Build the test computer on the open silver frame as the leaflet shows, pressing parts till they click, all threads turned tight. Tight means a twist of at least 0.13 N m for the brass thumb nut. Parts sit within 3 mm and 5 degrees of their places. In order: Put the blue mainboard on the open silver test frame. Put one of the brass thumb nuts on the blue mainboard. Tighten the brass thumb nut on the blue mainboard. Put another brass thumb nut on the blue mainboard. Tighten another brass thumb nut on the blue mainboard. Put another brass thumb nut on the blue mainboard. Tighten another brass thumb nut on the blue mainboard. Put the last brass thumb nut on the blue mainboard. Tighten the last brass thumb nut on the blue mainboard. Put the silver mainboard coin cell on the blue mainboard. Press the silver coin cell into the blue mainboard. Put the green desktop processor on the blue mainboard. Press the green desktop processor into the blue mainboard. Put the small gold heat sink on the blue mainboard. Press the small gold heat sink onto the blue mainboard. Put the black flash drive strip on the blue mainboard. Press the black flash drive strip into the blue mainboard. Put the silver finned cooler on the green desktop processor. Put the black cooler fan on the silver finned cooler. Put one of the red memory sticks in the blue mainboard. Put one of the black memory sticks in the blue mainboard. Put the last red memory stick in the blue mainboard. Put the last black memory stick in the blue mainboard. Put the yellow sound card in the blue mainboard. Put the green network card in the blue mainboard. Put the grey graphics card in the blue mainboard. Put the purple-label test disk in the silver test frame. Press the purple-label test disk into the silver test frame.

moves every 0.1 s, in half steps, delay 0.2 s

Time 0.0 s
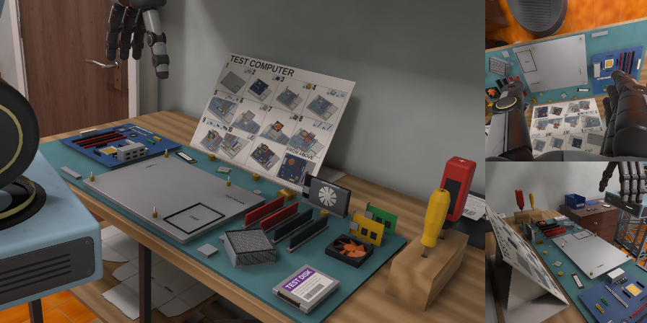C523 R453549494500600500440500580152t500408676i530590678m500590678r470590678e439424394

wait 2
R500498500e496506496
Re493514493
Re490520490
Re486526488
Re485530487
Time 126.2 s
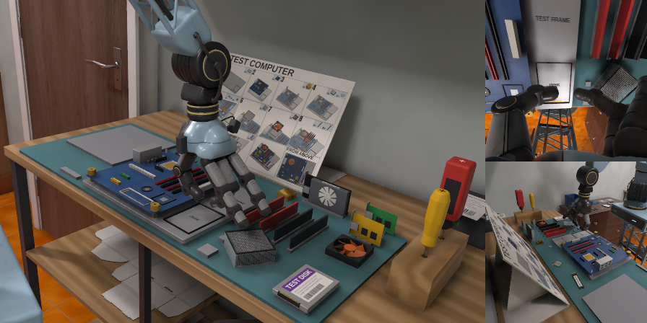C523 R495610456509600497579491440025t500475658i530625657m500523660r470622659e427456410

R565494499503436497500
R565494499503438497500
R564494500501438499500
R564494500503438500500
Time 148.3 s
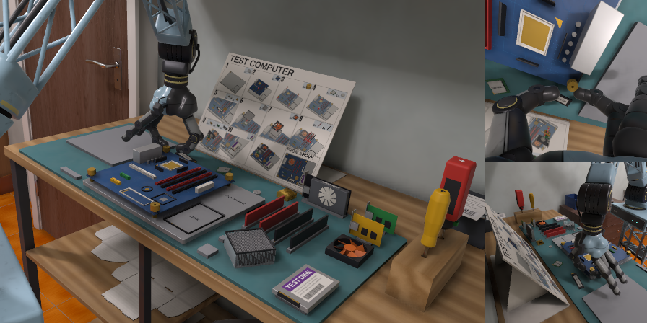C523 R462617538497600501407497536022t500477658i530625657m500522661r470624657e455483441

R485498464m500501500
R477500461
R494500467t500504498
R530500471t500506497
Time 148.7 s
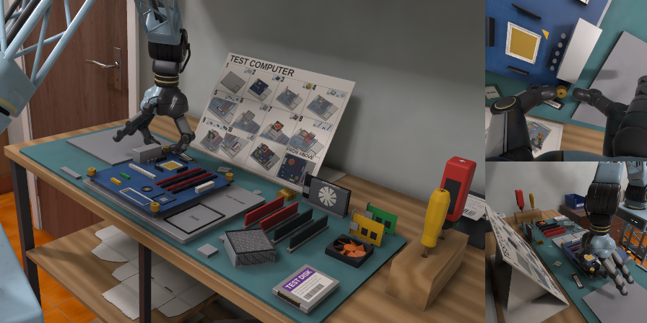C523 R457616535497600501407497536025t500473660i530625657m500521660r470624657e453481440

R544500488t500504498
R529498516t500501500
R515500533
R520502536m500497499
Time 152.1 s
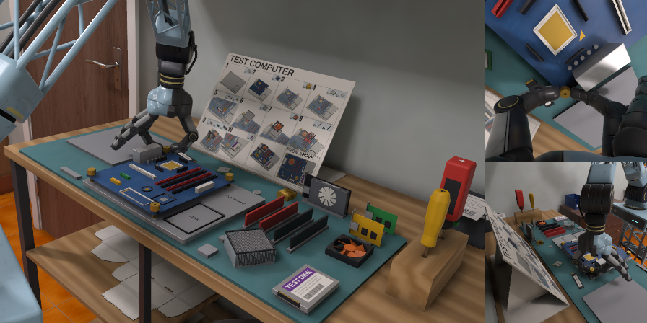C523 R459617535493600499401493488015t500478658i530625657m500516661r470624657e462484439

Rt500517490i500492506m500475484r500492506
R500498500t500518490i500492506m500474483r500492506
Ri500492506r500492506
Ri500492505r500492505
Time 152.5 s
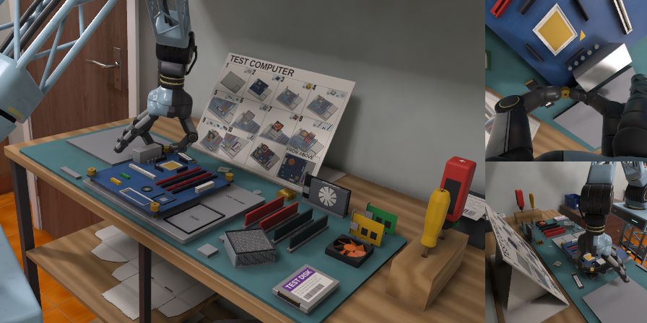C523 R459617535493600499401493488010t500481657i530616664m500514659r470617663e462484439

R500498500500502500500t500517490i500492505r500492505
R500498500500514500500i500492505r500492505
R500498500500526500500i500492505r500492505
R500498500500532500500i500493504r500492504
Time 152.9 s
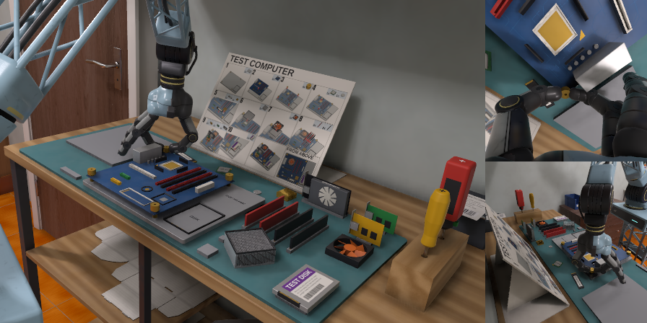C523 R459617535493600499401493490010t500481657i530607670m500514659r470607669e462484439

R500498500499534501500r500491504
R500498500500536500500
R500498500500536500500i500498501r500496502
R499498501500534500500
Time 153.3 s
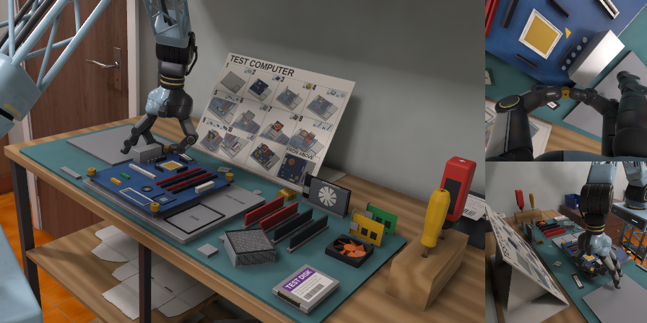C523 R459617535492600501401492514010t500481657i530599675m500514659r470597675e460483439

R500498500500534500500
R500498500500536500500
R500498500500536500500
R499498501500536500500
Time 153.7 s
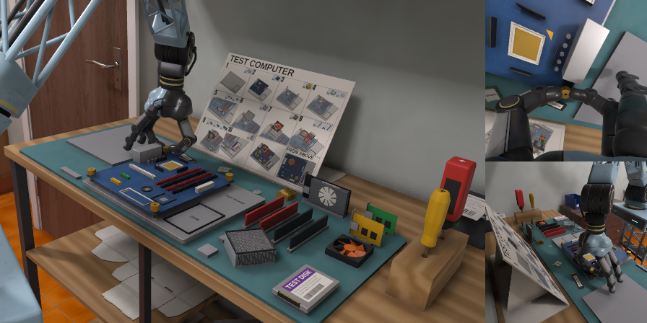C523 R459617535493600503408493539010t500481657i530598675m500514659r470595676e456481439

R499498501500534500500
R497498500500534500500
R497498500500534500500
R497498500500526500500
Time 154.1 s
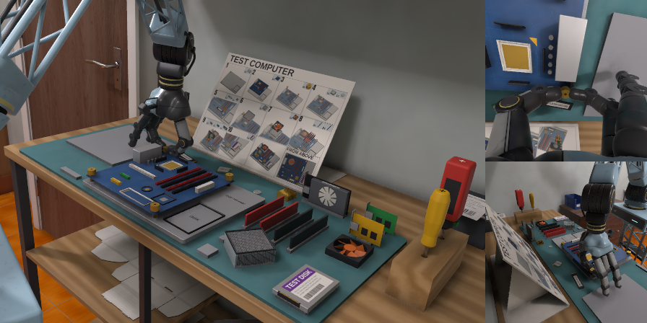C523 R460617535494600504422493562010t500481657i530598675m500514659r470595676e453480439

R499498501500518500500
R499498501500514500500
R497498500500512500500
R497498500500512500500
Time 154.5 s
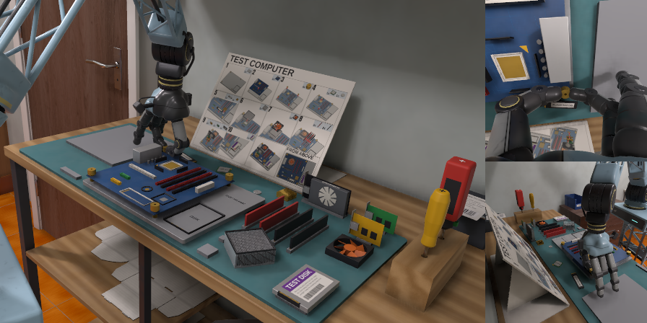C523 R460617535495600505434493574010t500481657i530598675m500514659r470595676e450479440

R497498500500512500500
R500500500500496500500
hold
hold
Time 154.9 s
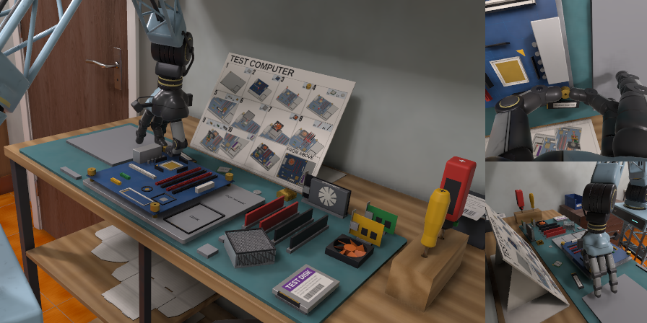C523 R460617535495600506439492579010t500481657i530598675m500514659r470595676e449478440

hold
hold
R500496500500484500500t500510495m500484492
R500494500500472500500t500501500m500498500
R500494500500478500500t500499500m500499500
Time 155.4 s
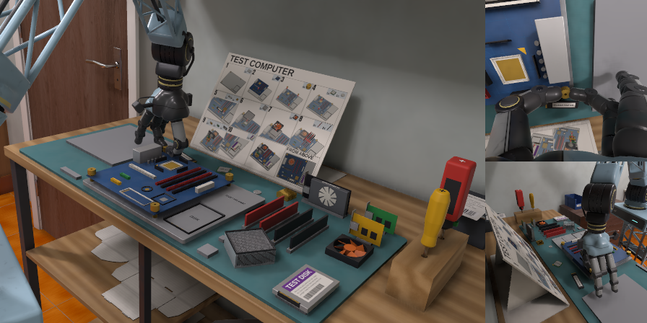C523 R460617535495600506436492577010t500481657i530598675m500514659r470595676e449479440

Rm500500499
Rt500500499m500500499
Rt500500499m500500499
Rt500496499m500504499
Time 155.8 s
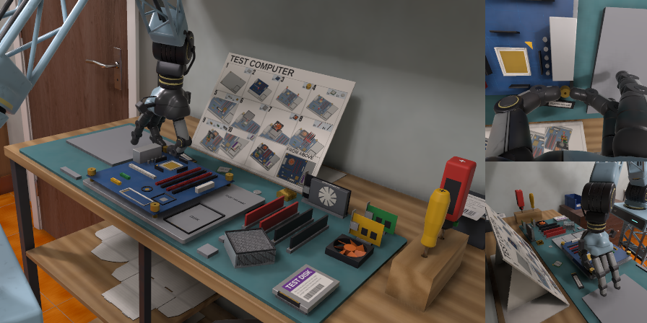C523 R460616535494600505426492567014t500479658i530598675m500516661r470594676e451479439

Rt500494500i500513492m500507499r500514493
Rt500494499i500520488m500507499r500517491
Rt500498500i500520487m500504500r500520488
Rt500501500i500514489m500501501r500517488
Ri500508493r500513490
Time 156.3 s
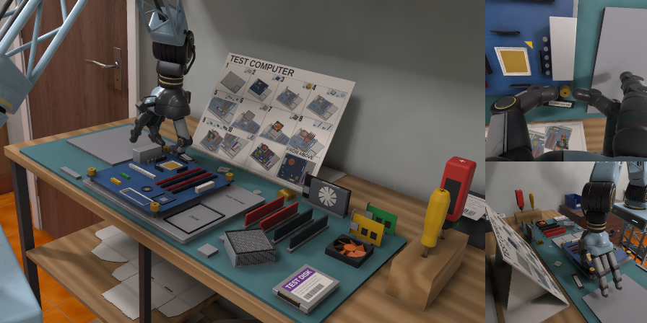C523 R460616535494600505426492567024t500474658i530608670m500522659r470605671e451479439

Ri500506495r500509493
hold
hold
R499502499
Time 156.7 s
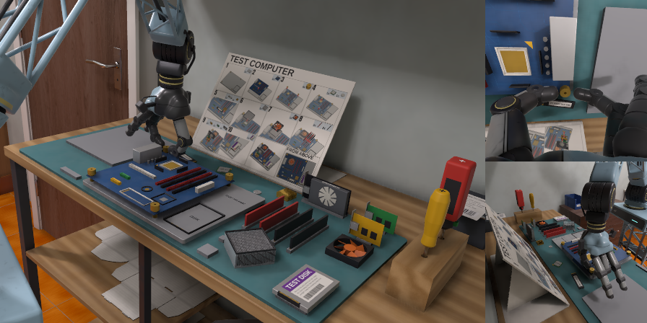C523 R460616535494600505426492567025t500475658i530623658m500523660r470622659e451479439

R499504496500494497500t500502499i500499501m500497498r500499501
R500502497500462497500t500501500i500500499m500499500r500500499
R499500499500428500500i500499500m500497499r500499500
R501500499500414500500t500503499i500497502m500495498r500496503
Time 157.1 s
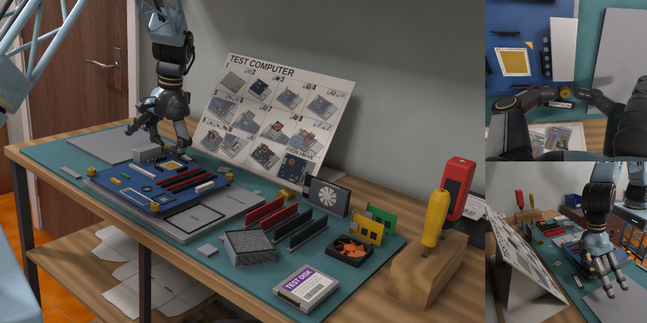C523 R460617535495600505425493566024t500475658i530624657m500522660r470624657e451479439

R501500499500416500500t500501500i500505496m500500501r500501499
R499500499500448500500i500505496m500502501r500502499
R500502500500482500500t500499501i500508493
Ri500504496
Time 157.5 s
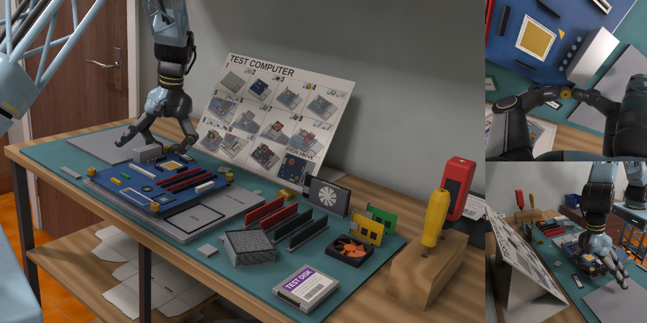C523 R459617535493600501401493513018t500477657i530618663m500519659r470622659e459482438

hold
hold
hold
hold
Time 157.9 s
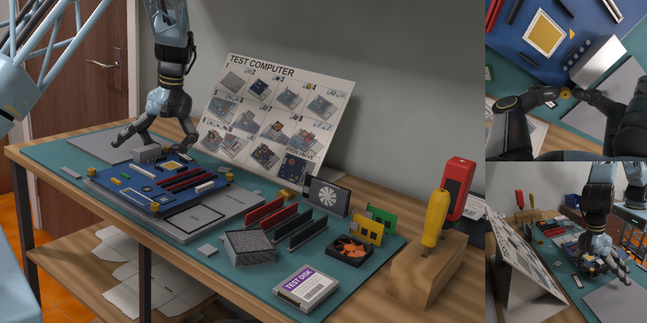C523 R459617535493600501400493505022t500477658i530624657m500521660r470625657e460483438

R500500500
R501500501499500501500t500502500m500498500
Rt500505500m500495500
hold
Rt500504500m500495500
Rt500499500m500495500
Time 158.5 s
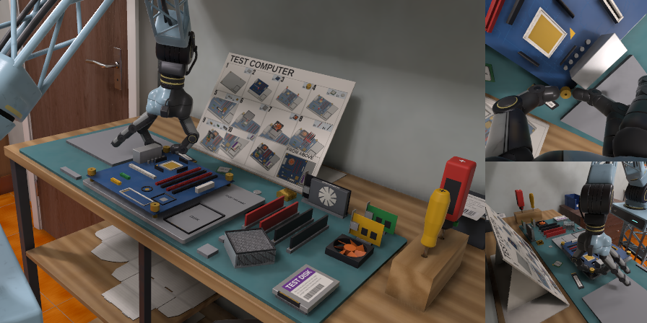C523 R460617535493600500400493505019t500478658i530625656m500520660r470625657e461483439

Rt500504497i500497503m500491495r500498502
Rt500511493i500493506m500481488r500495505
Rt500517490i500493506m500474482r500491507
Ri500492506m500476484r500491507
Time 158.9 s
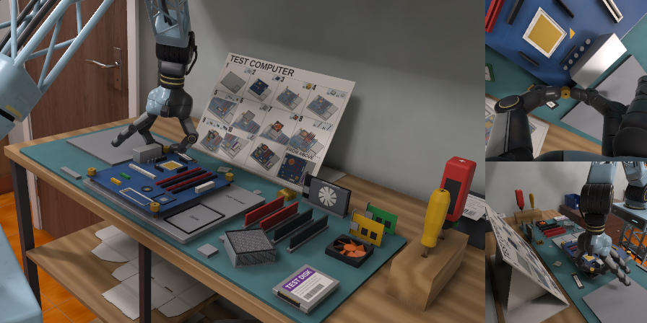C523 R459617535493600500400493505012t500480658i530624658m500515660r470624658e461483439

R500498500t500517491i500492506m500474484r500492506
Ri500492506r500492505
Ri500492505r500492505
Ri500492505r500492505
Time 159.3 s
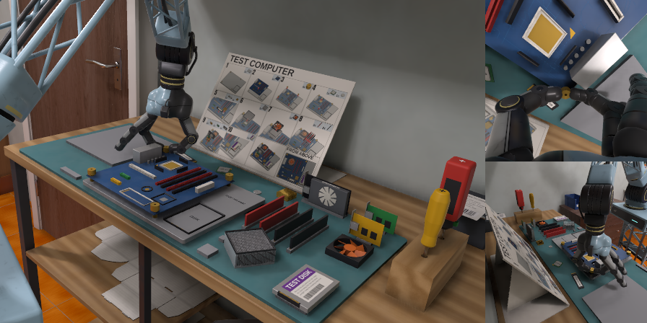C523 R459617535493600500400493505010t500482657i530614665m500515659r470614666e461483439

R500498500500502500500i500492505r500492505
R500498500500514500500i500492505m500474483r500492505
R500498500500526500500i500492505r500492504
R500498500500532500500
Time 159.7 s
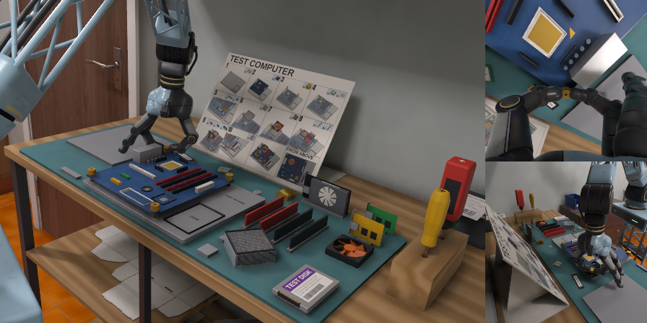C523 R460617535493600500401493507010t500482657i530605671m500515659r470604672e461483439

R500500500500532500500
R500500500500532500500r500497501
R499498499500532500500
R499500499500524500500
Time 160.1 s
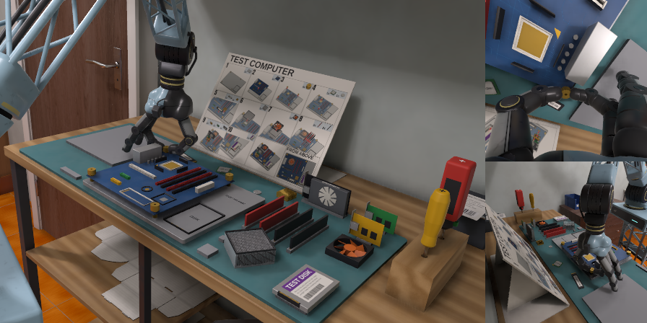C523 R460617535493600502405493529010t500482657i530598675m500515659r470597675e458482439

R497500497500516500500
R497500497500512500500
R496500496499510499500
R497498494500510500500
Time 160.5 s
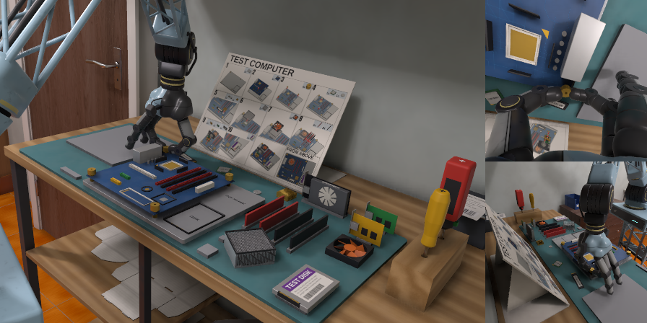C523 R460617536493600503410493544009t500482657i530598676m500514659r470595676e456481439

R497498494500512500500
R496500493500520500500
R494500494500528500500
R494498494500532500500
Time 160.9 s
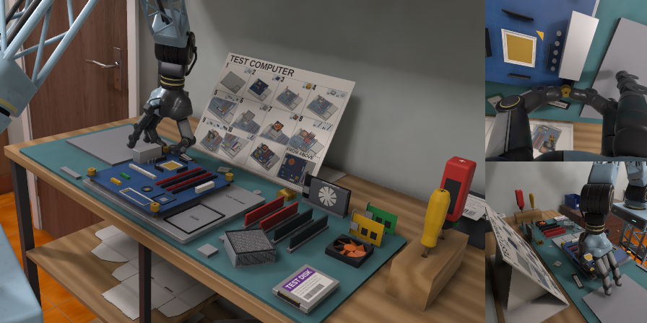C523 R460617536494600504415493552009t500482657i530598676m500514659r470595676e455481439

R494500494500532500500
R493500496500532500500
R493500496500530500500
R494500497499520499500
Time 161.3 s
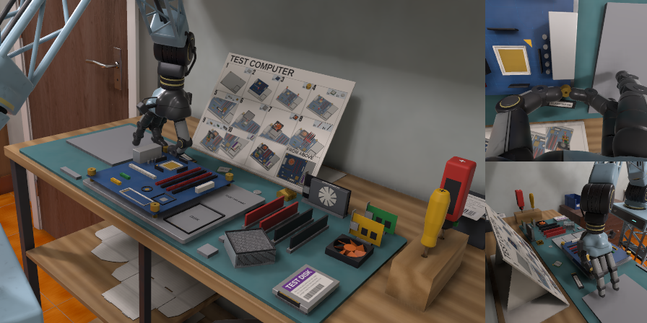C523 R460617536495600505429493570009t500482657i530598676m500514659r470595676e452480440

hold
hold
R496496498500484500500t500512493m500480488
R496494498500472500500t500504498m500492497
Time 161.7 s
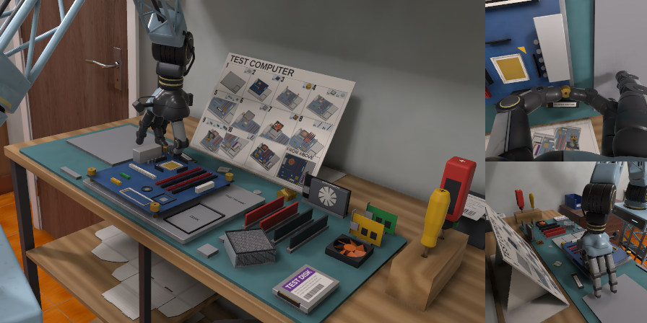C523 R460617536496600505437493578010t500482657i530598676m500515659r470595676e450479440

R496494498500480500500t500500499m500499500
R496496498500492500500t500500499m500500499
Rt500500499m500500499
R497498497t500500499m500500499
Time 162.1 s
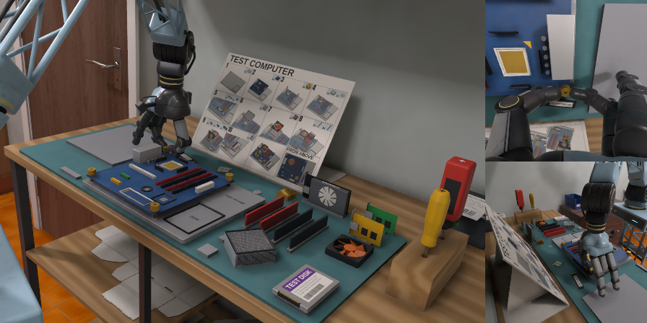C523 R460616536495600504428493569013t500480658i530598676m500515661r470595676e451479440

Rt500498499m500502499
Rt500495500i500509495m500507499r500510495
Rt500495500i500515491m500508500r500519489
Ri500519487m500505500r500520488
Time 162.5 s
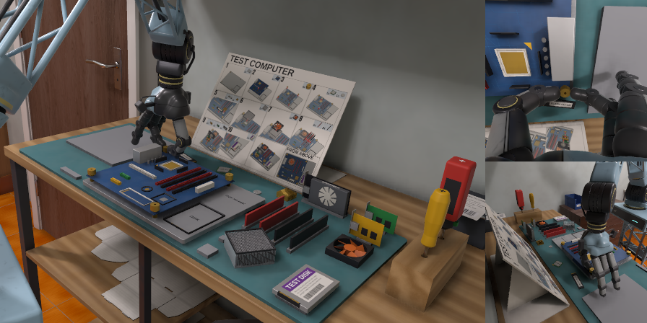C523 R460616535495600504427493568016t500478658i530598675m500517660r470595676e451479439

Rt500499500i500517488r500519488
Rt500501500i500512490m500499500r500513491
Ri500508494r500508494
Rr500504497
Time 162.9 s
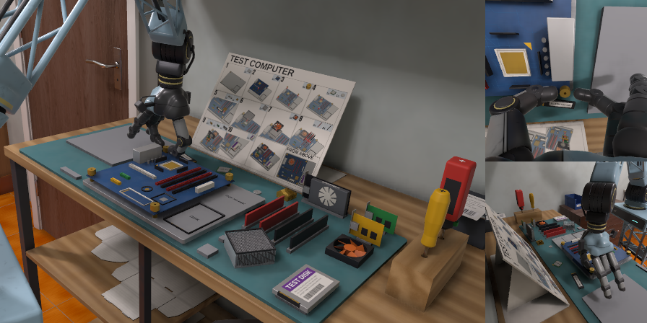C523 R460616535495600504427493568026t500474657i530619662m500523660r470618662e451479439

hold
Ri500501499r500501499
R500496500
R500484500
R503472497
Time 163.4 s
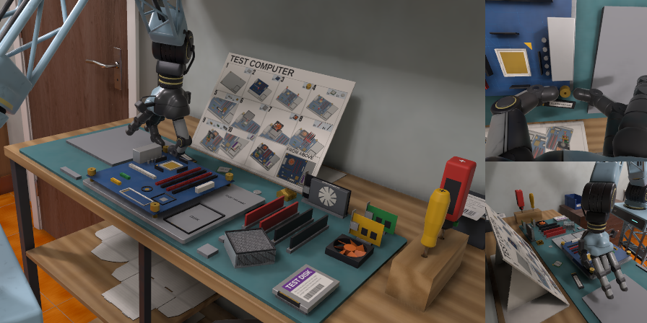C523 R460616535495600504427493568024t500475658i530624657m500522660r470623658e451479439

R514470492r500502498
R532476481500502500500t500497500m500503500
R560490465499504499500
R582500450497504497500
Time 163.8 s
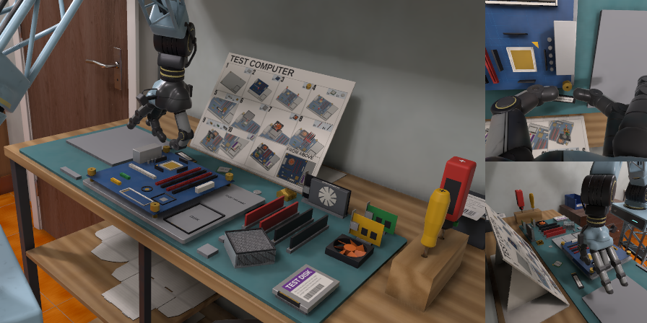C523 R462611534495600504427493568024t500475658i530625657m500522660r470623659e451477437

R596506442497506497500
R602506439497506497500
R606506438497506497500e530496471
R608506436497506497500e530498474
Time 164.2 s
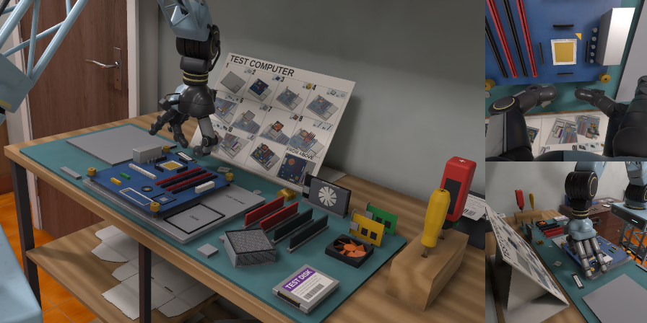C523 R479611523497600503430495571030t500472658i530625657m500525660r470623659e456475431

R606506438497506497500e533500474
R605506439497506497500e535502475
R595508443497506497500
R581512451
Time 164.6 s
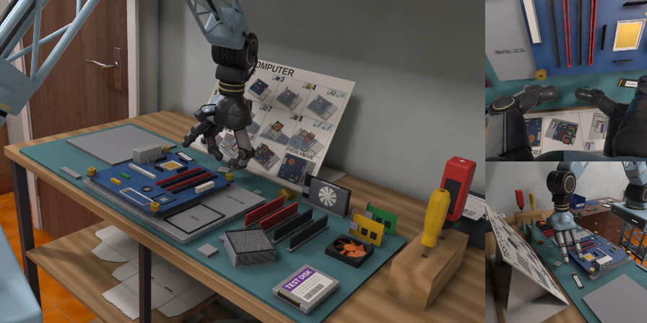C523 R503612510499600502433498574030t500472658i530625657m500525660r470623659e463474425

R560522465499504499500
R539528477
R519526491
R506520497
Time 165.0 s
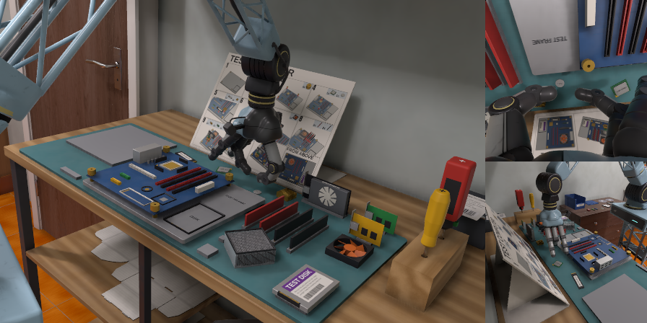C523 R518616500499600501435499576030t500472658i530625657m500525660r470623659e471476421

R501510499499500499500
hold
hold
hold
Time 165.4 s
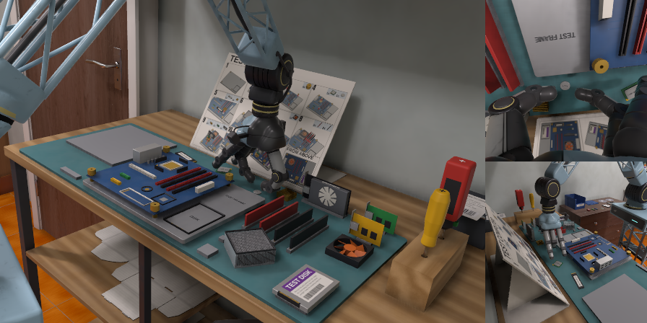C523 R520620499500600500435500576030t500472658i530625657m500525660r470623659e473478422

R500510500
R500520500
R500524500
R500518500
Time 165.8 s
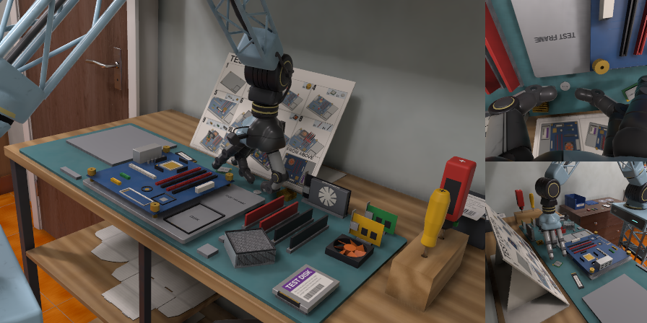C523 R520621499500600500435500576030t500472658i530625657m500525660r470623659e473478422

R500510500
hold
hold
hold
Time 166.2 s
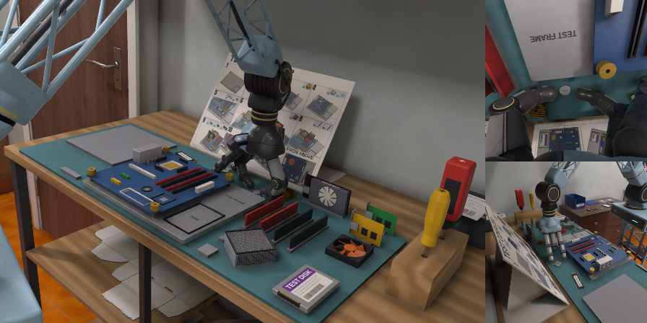C523 R520624500500600500435500576030t500472658i530625657m500525660r470623659e474480424

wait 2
R499502499t500505500m500497500r500502498
Rt500507500m500496500
Rt500506500m500496500
Rm500496500
Rt500502500m500496500
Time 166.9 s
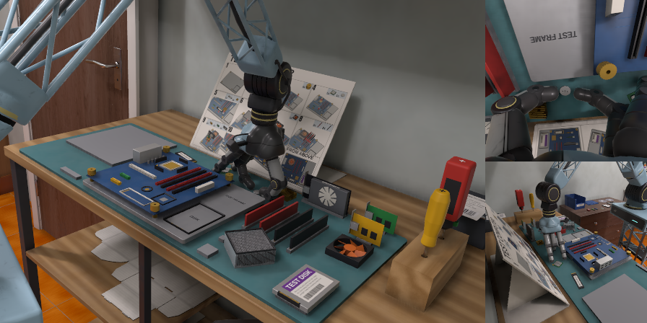C523 R520624499500600500435500576023t500476658i530625657m500522660r470622659e474480424

Rt500502500m500496500
Rt500503500m500496500
Rt500504500m500496500
Rt500504500m500496500
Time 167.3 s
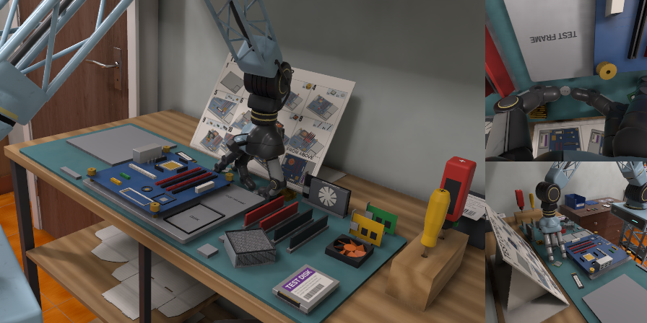C523 R520624499500600500435500576016t500478658i530625657m500518660r470622660e474480424

Rt500504500m500496500
Rt500500499i500499501m500498499r500502498
R500502500t500502498i500493506m500495497r500499501
Rr500495504
Rt500504499i500492506m500495498r500493505
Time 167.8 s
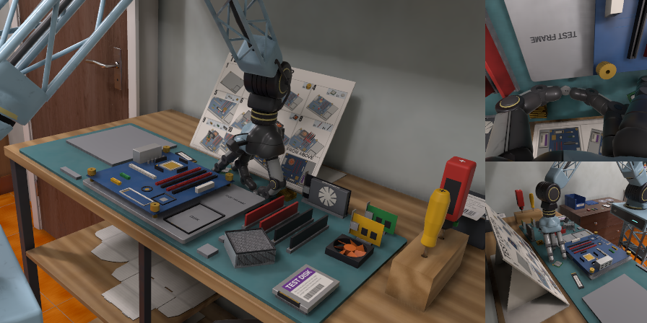C523 R520624499500600500435500576012t500480658i530625657m500516660r470622660e474480424

Ri500492506r500493506
Ri500492506r500492506
Rt500503498i500492506r500492506
hold
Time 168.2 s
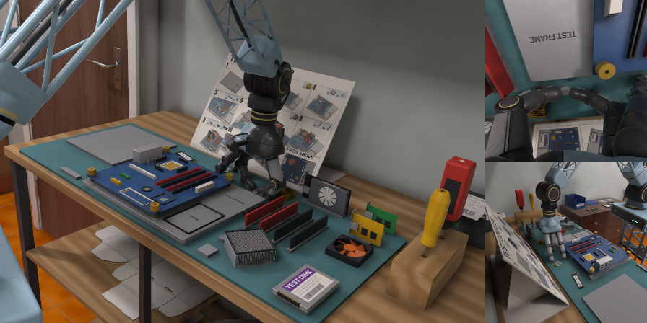C523 R519624500500600500435500576012t500480658i530618662m500516660r470618663e474480423

Ri500492505r500492505
R501496499499500499500
R503488497i500492505r500492505
R504480496i500492505r500492505
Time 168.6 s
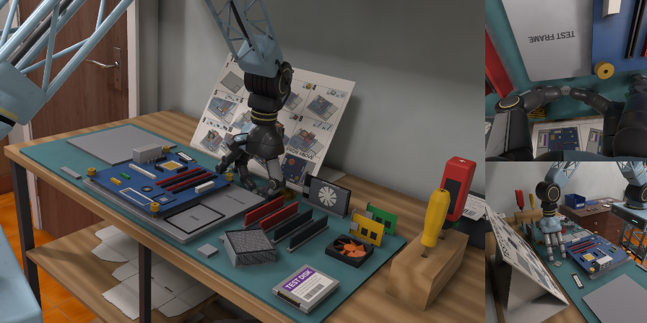C523 R519624500499600501435499576012t500480658i530615665m500516660r470615665e474480423

R501472499i500492505m500494497r500492505
R500468500i500493504r500493504
R500466500499500499500i500494503r500495503
R500468500
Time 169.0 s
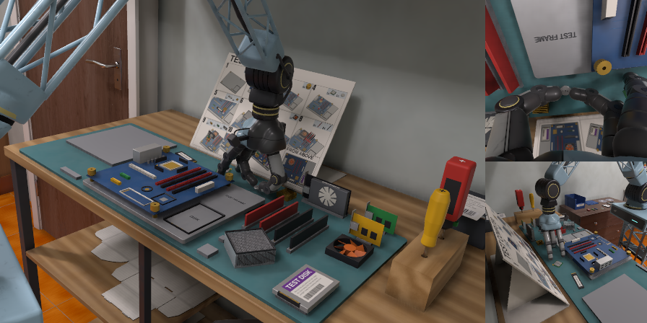C523 R520620499500600501435499576012t500480658i530606670m500516660r470606671e473478422

R499468501
R496468498
R492470497500502500500
R483476494
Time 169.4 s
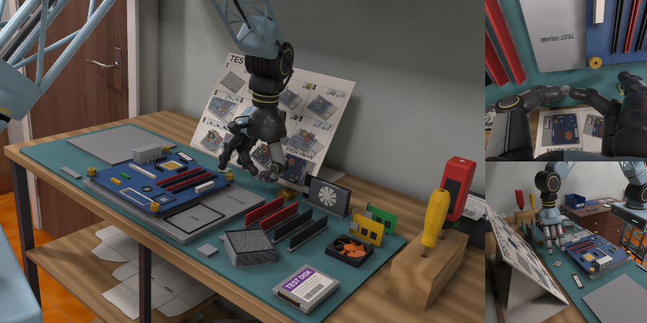C523 R520613499500600500435500576012t500480658i530600673m500516660r470601674e471475420

R473480492501504501500
R454486483503506503500
R429496474504508504500
R406506468504512504500
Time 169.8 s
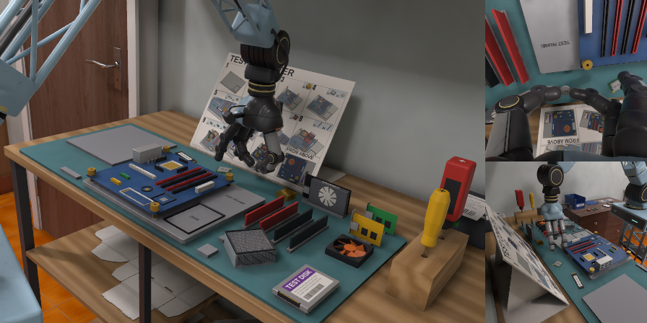C523 R516608498500600501437500577012t500480658i530600673m500515660r470601674e467472417

R392512465504514504500
R384514462507514504500
R384514459507514504500
R387514459506514506500
